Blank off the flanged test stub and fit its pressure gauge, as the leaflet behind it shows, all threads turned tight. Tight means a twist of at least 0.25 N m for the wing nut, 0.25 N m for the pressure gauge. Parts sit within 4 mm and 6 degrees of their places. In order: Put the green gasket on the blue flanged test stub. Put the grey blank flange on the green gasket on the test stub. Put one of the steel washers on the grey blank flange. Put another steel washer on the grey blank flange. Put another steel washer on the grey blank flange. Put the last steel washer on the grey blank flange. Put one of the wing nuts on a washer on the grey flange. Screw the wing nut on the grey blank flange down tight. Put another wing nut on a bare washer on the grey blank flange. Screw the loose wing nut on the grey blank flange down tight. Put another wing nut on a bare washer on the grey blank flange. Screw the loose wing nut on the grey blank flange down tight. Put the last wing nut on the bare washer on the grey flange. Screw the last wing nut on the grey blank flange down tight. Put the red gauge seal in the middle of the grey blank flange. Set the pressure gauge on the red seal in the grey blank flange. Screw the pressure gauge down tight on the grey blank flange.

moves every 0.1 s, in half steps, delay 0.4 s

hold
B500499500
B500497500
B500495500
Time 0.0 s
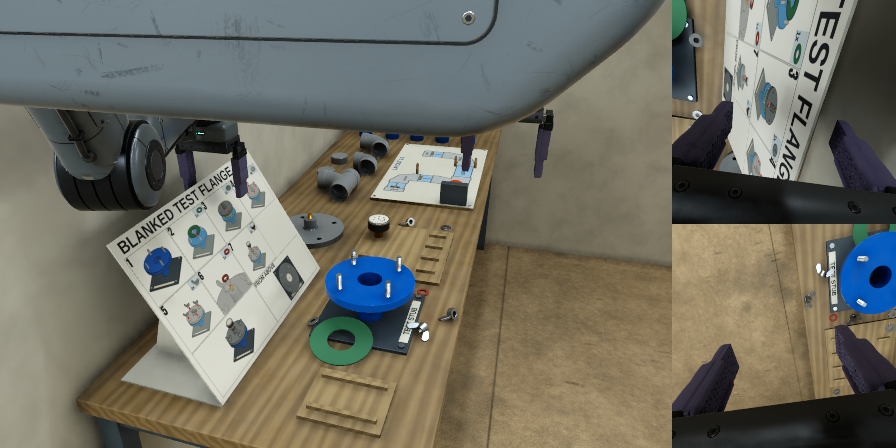C527 R560578445500600500405500532094e591480385 L442598479500600500405500532094e437551389

B500496500
hold
B500499500
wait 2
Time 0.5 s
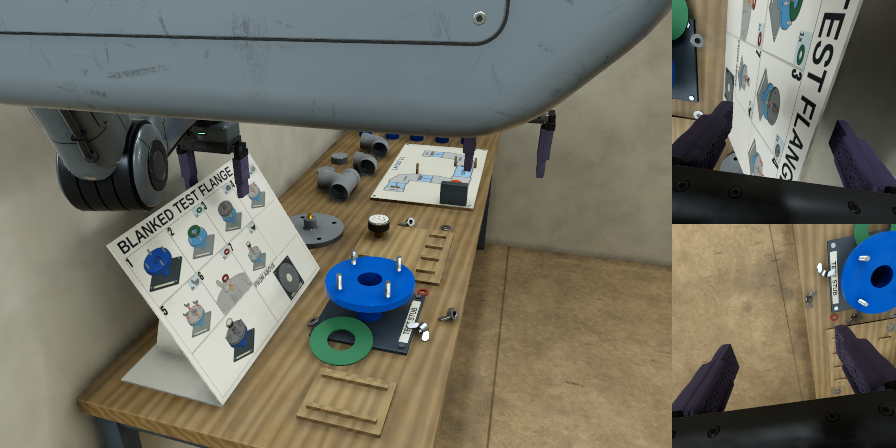C527 R561578445500600500405500532094e592480385 L443598479500600500405500532094e438551389

B500499500
B500498500
B500497500
B500497500
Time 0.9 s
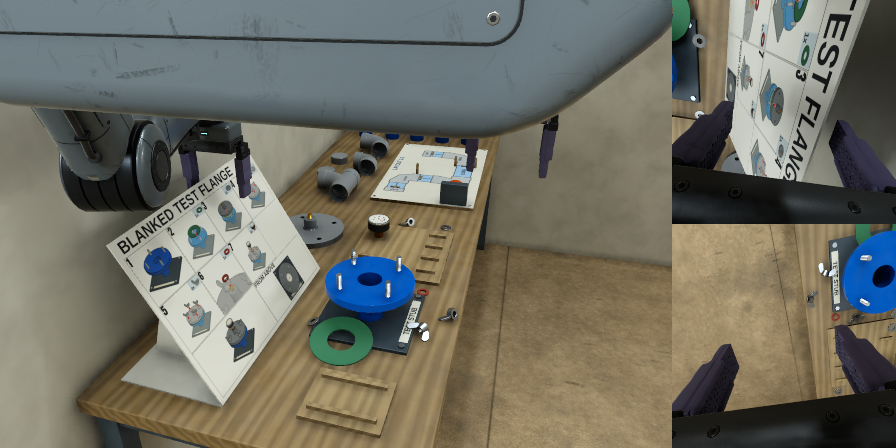C527 R562578444500600500405500532094e593480385 L444598479500600500405500532094e438551389

B500497500
B500497500
B500497500
B500497500
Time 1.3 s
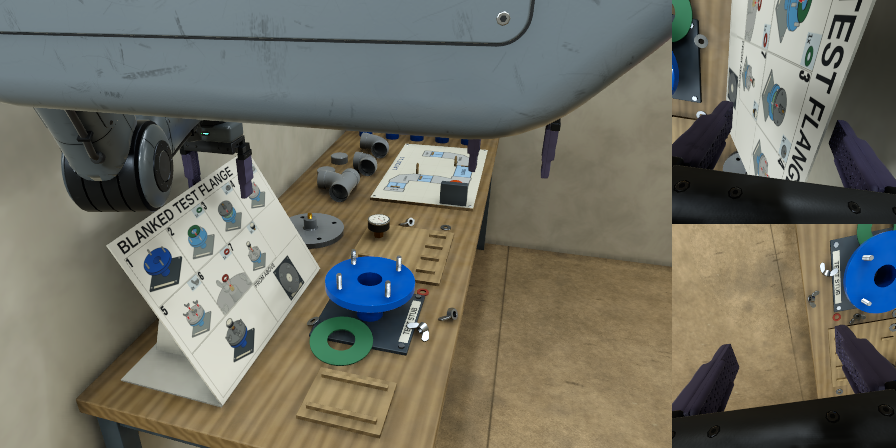C527 R562578444500600500405500532094e594480385 L444598479500600500405500532094e439551388

B500496500
B500496500
B500495500
B500495500
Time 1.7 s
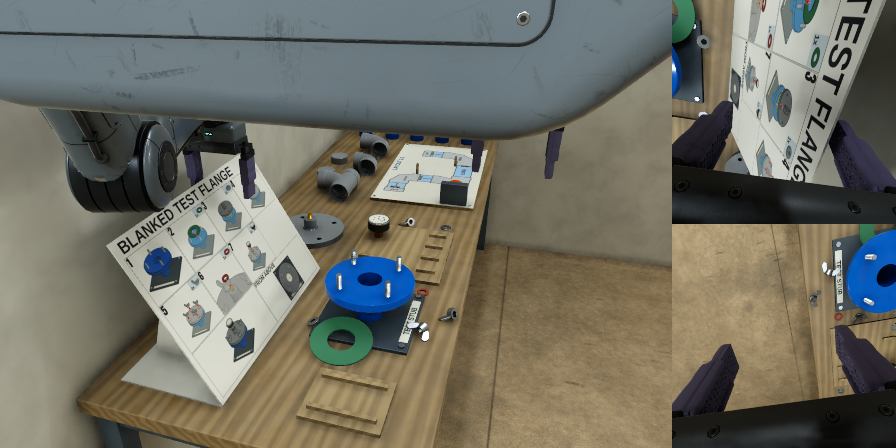C527 R564578444500600500405500532094e595480384 L446598478500600500405500532094e440551388

B500495500
B500495500
B500495500
B500495500
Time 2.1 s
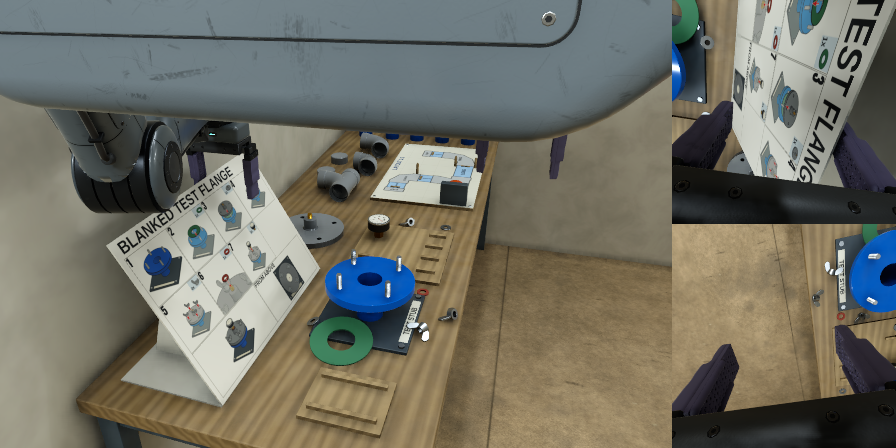C527 R565578443500600500405500532094e597480384 L447598478500600500405500532094e442551387

B500495500
B500495500
B500495500
B500494500
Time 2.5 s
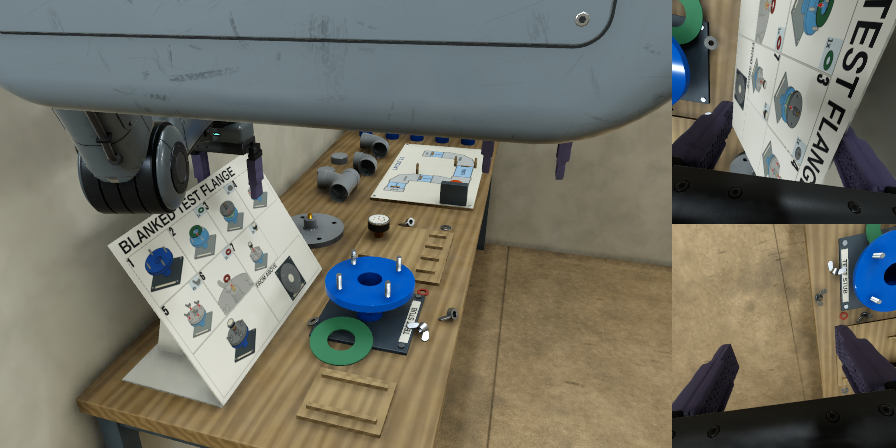C527 R567578442500600500405500532094e599480383 L449598477500600500405500532094e444551387

B500494500
B500495500
B500495500
B500495500
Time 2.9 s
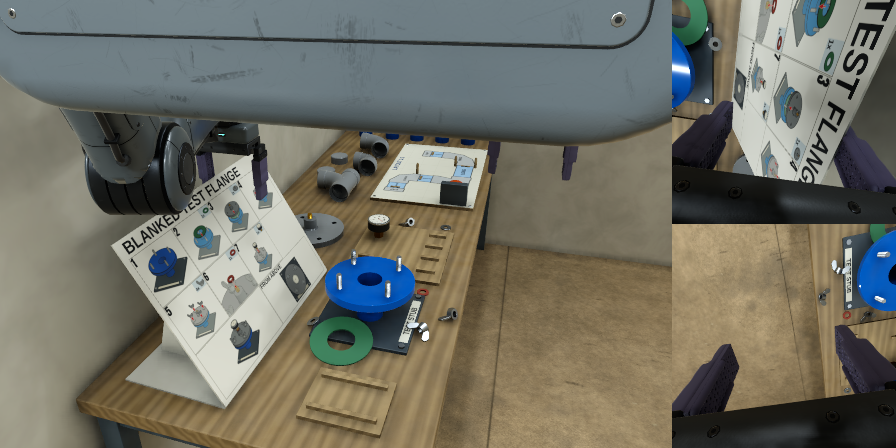C527 R570578442500600500405500532094e601480382 L451598476500600500405500532094e446551386

B500495500
B500495500
B500495500
B500495500
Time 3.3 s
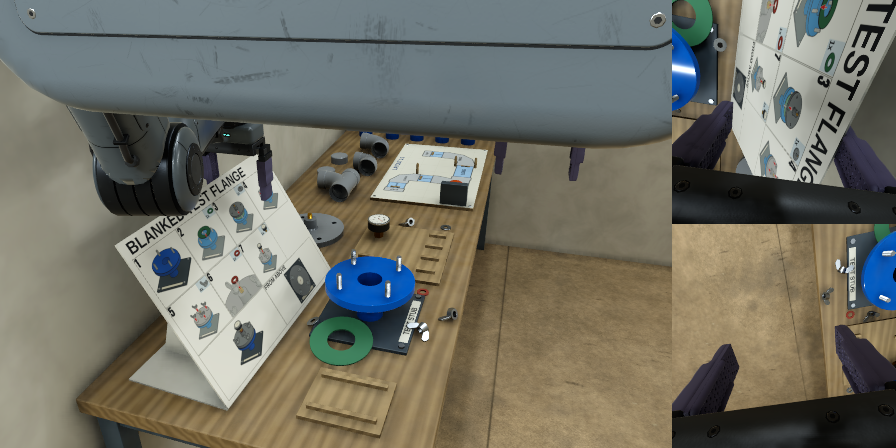C527 R572578441500600500405500532094e603480381 L453598475500600500405500532094e448551385

B500495500
B500496500
B500496500
B500496500
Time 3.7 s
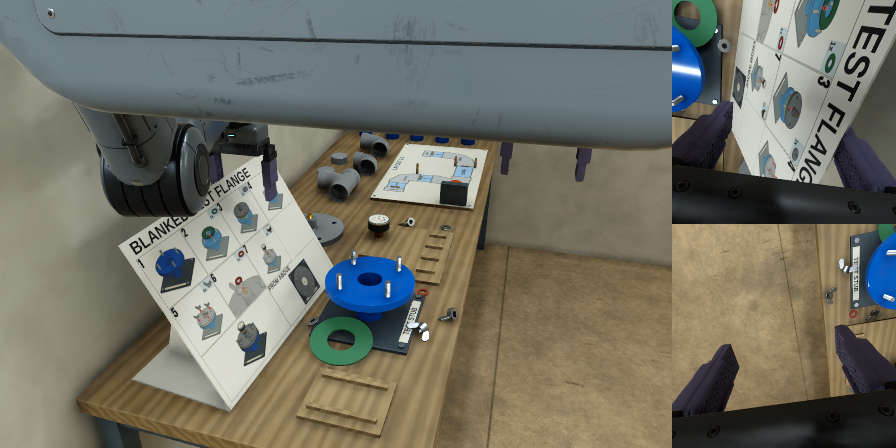C527 R574578440500600500405500532094e605480381 L456598475500600500405500532094e451551384

B500497500
B500497500
B500497500
B500497500
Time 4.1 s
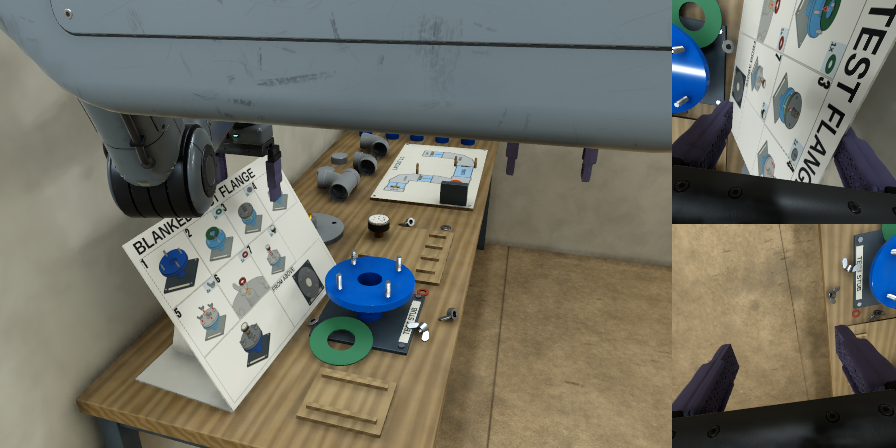C527 R576578440500600500405500532094e607480380 L457598474500600500405500532094e452551384

hold
B500499500
B500499500
B500498500
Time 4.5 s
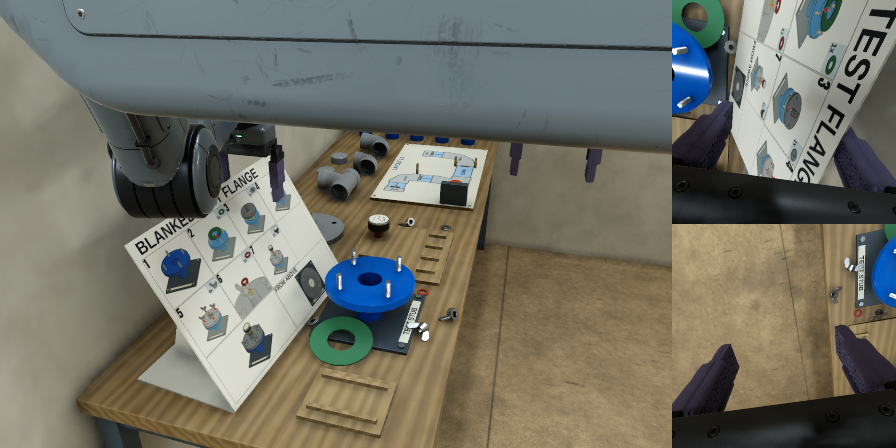C527 R577578439500600500405500532094e609480380 L459598474500600500405500532094e454551383

hold
hold
hold
B500498500
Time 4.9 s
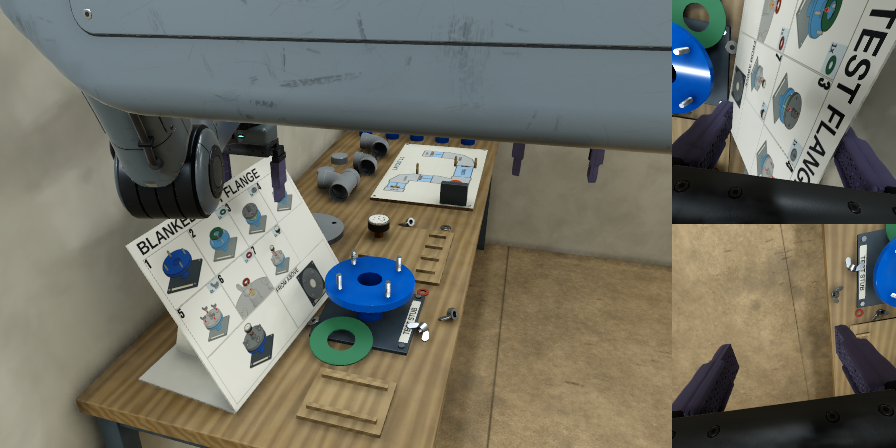C527 R578578439500600500405500532094e609480379 L459598473500600500405500532094e454551383

B500495500
B500492500
B500491500
B500491500
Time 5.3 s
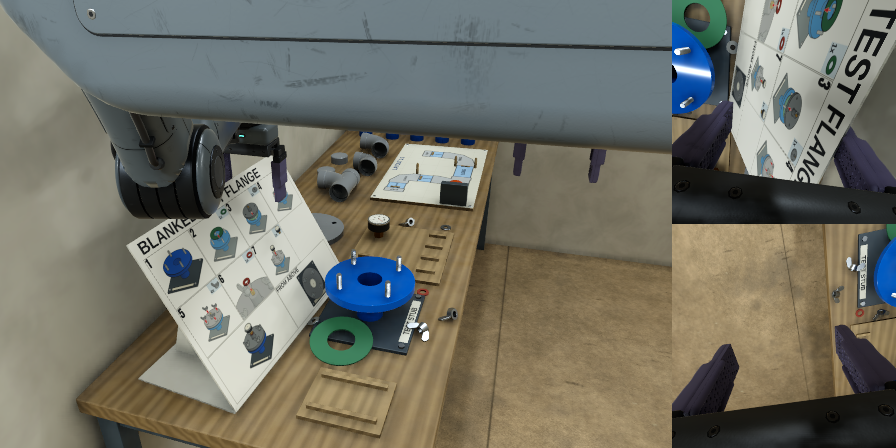C527 R578578439500600500405500532094e610480379 L460598473499600500405499532094e455551383

B500492500
B500493499
B500496499
B501497502
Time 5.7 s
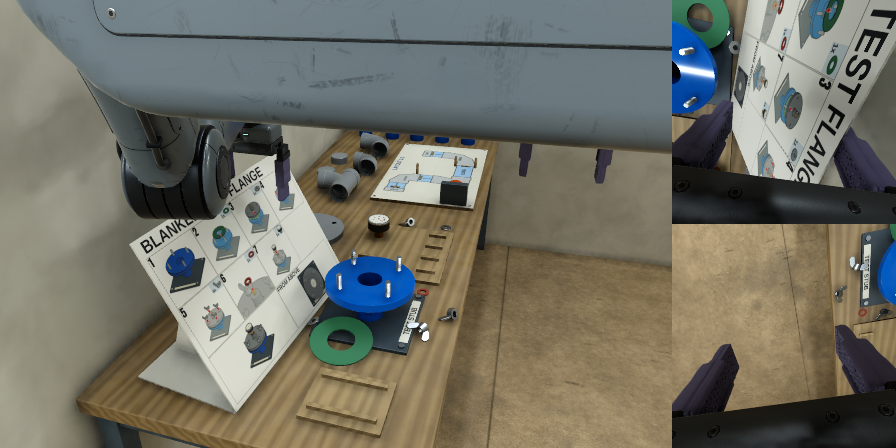C527 R580578438500600500405500532094e612480378 L461597473499600500405499532094e457550382

B505490513
B512477530
B518465545
B520461550
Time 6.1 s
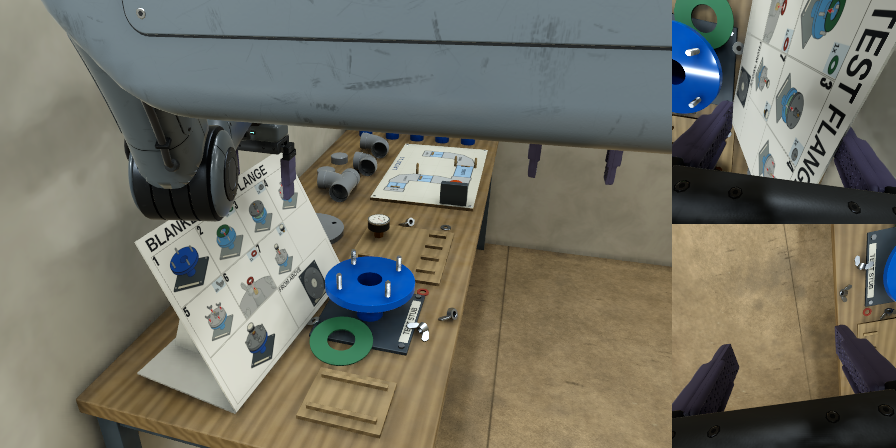C527 R583578437500600500405500532094e615480377 L464596472497600501405497531094e459550381

B517465544
B511478529
hold
B500500501
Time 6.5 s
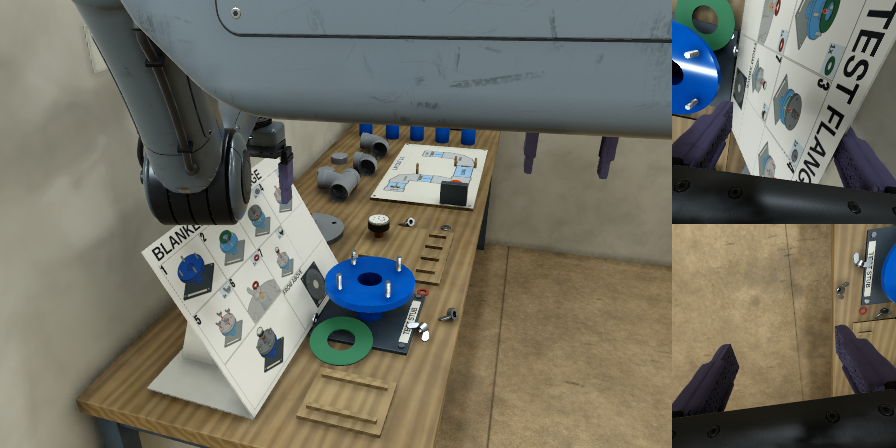C527 R583578442500600500404500526094e619480387 L462597469498600500404498526094e464551378

hold
B500499501
B501498503
B501497504
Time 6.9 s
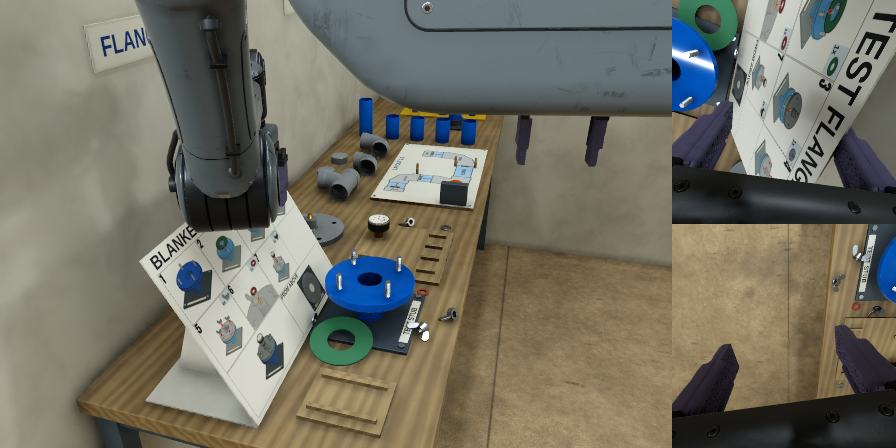C527 R583578452500600500401500515094e624480398 L460597466499600501401499516094e470550375

B502497504
B502496505
B502495506
B502495506
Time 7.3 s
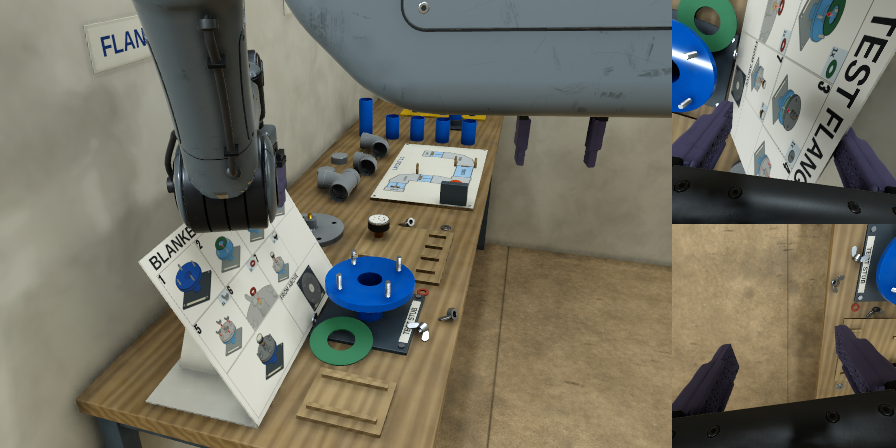C527 R582578452500600500401500515094e624480398 L460598465499600500401499516094e470550375

B503495507
B503494508
B503493508
B503493508
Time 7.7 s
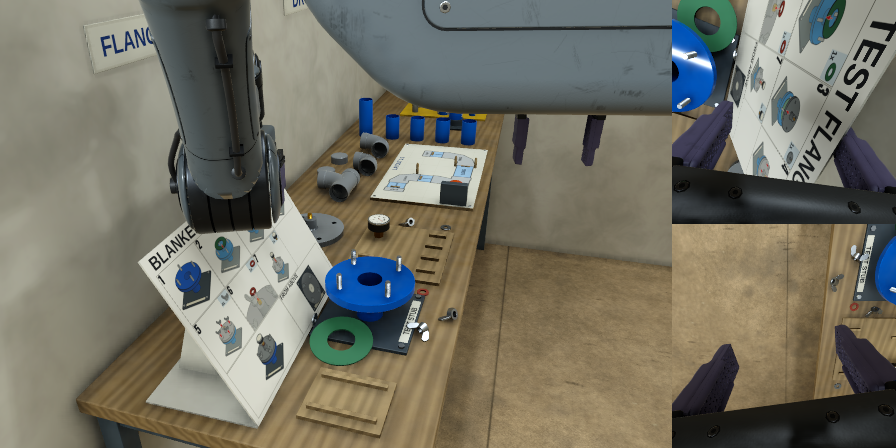C527 R582578453500600500401500514094e624480400 L459598465499600500401499514094e471550375

B503493509
B503493510
B504492510
B504492510
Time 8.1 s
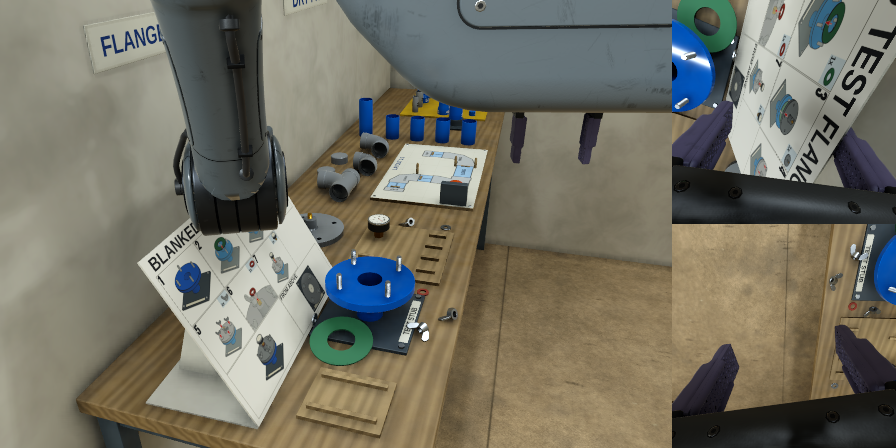C527 R582578455500600500401500512094e625480403 L459598464499600500401499512094e473550374

B504492511
B504491511
B504491511
B505491512
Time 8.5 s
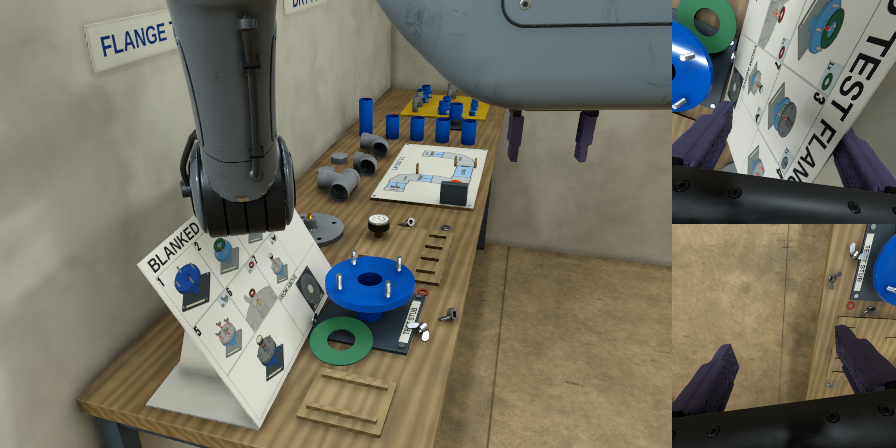C527 R581578457500600500400500509094e626480406 L458598462500600500400500509094e475551373

B505491512
B504490512
B504490512
B505490513
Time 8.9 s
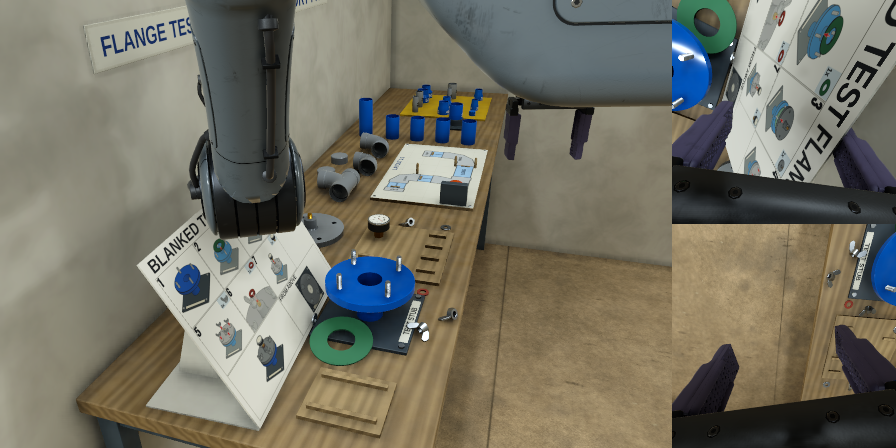C527 R580578460500600500400500505094e627480411 L457598461500600500400500506094e477551372

B505490513
B505490513
B505490512
B504491512
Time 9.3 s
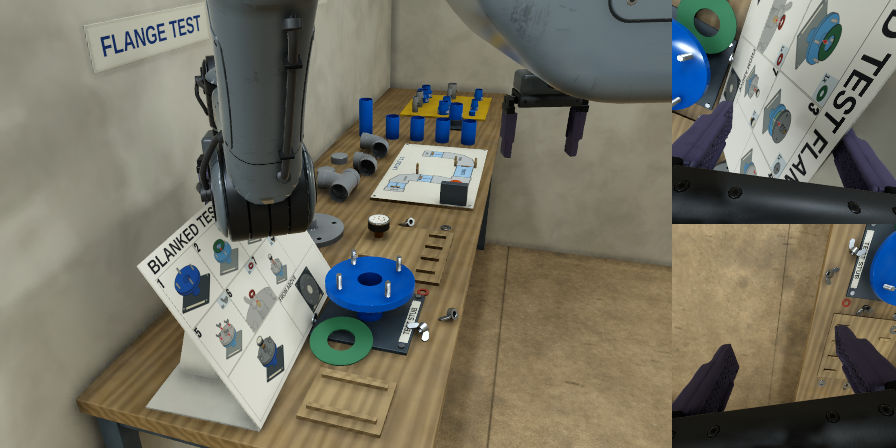C527 R580578462500600500400500502094e628480415 L456598459500600500400500502094e479551371

B504491512
B505490512
B505490512
B504491512
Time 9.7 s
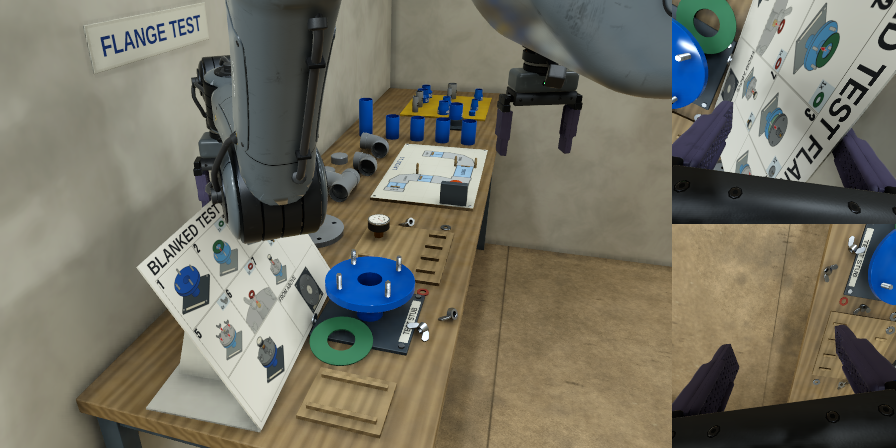C527 R578578466500600500400500498094e629480421 L456598457500600500400500498094e482551371

B504491512
B504491512
B504491511
B504492510
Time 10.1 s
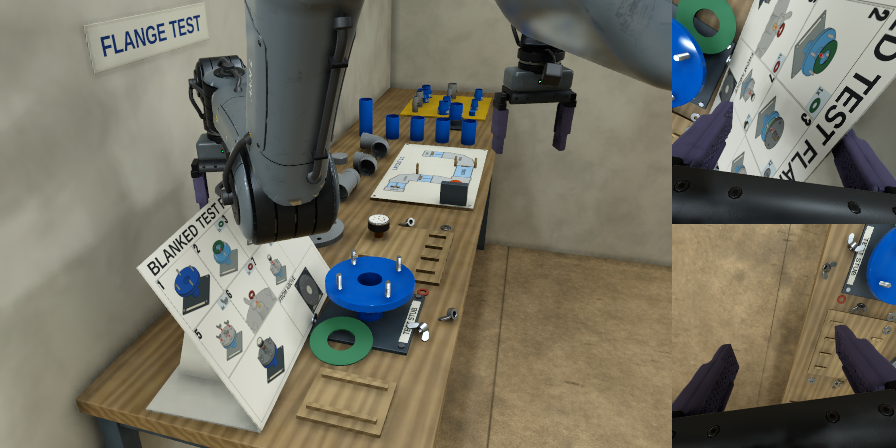C527 R578578468500600500400500494094e629480425 L455598456500600500400500495094e485551370

B504492510
B504493510
B503493509
B503493509
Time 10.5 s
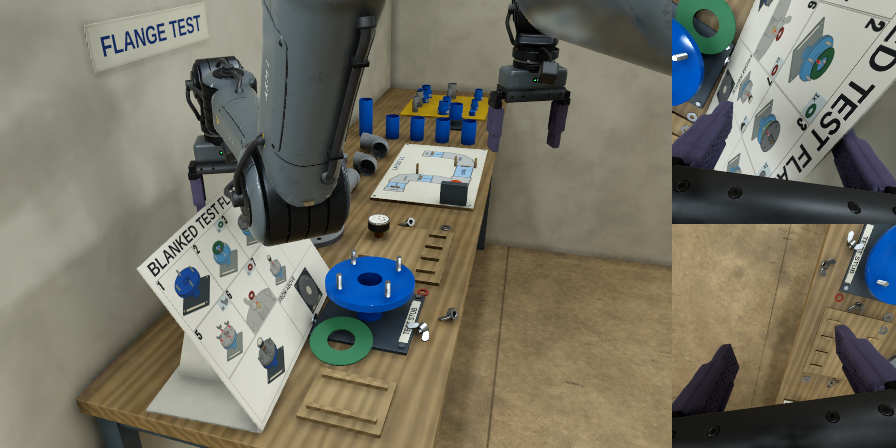C527 R576578471500600500400500491094e629480430 L454598454500600500400500491094e487551369

B503493508
B503494507
B503495507
B502495507
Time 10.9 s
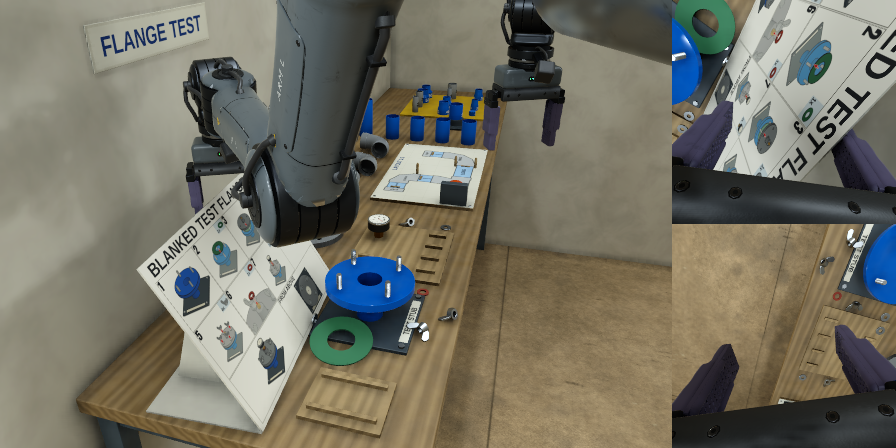C527 R575578474500600500401500487094e629480434 L454598453500600500401500488094e489551369

B502495506
B502496505
B502497504
B501497504
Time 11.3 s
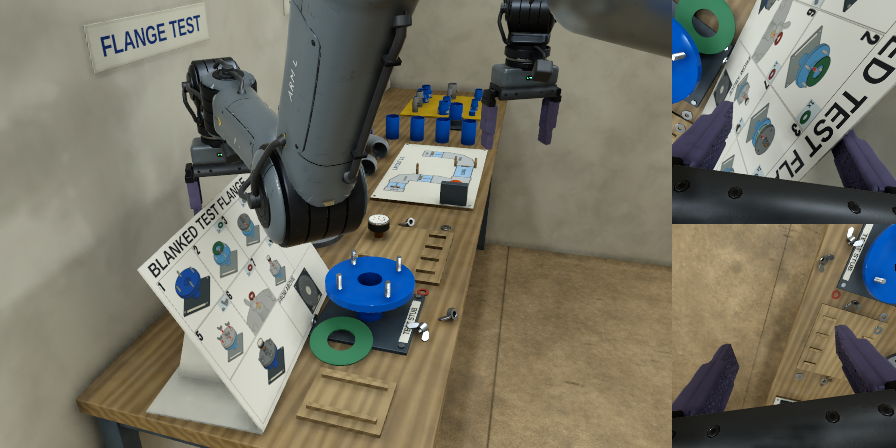C527 R574578475500600500401500485094e629480437 L453598452500600500401500485094e490551369

B501498503
B501498502
hold
hold
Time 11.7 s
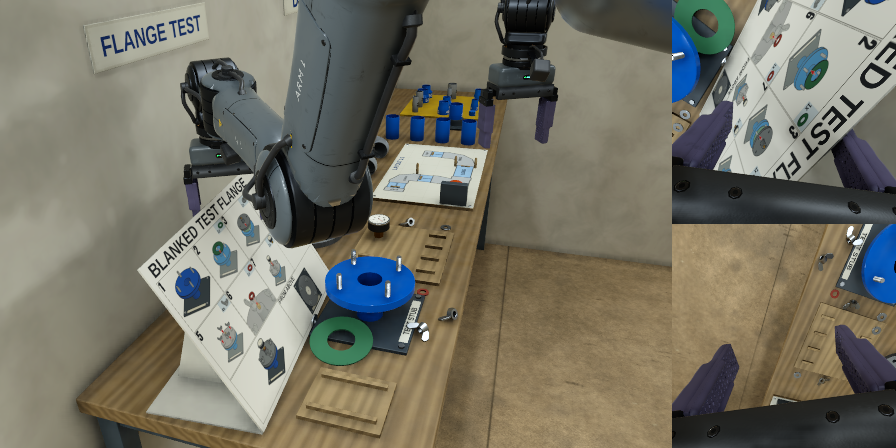C527 R573578477500600500401500483094e629480439 L453598451500600500401500484094e491551369

B500500501
hold
B501498502
B501497503
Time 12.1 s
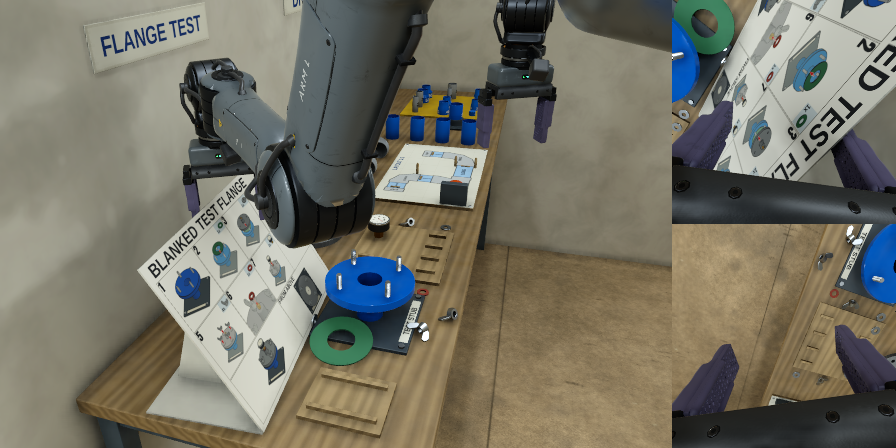C527 R573578477500600500401500483094e630480440 L453598450500600500401500483094e492551369

B502496505
B502496505
B502495506
B502494507
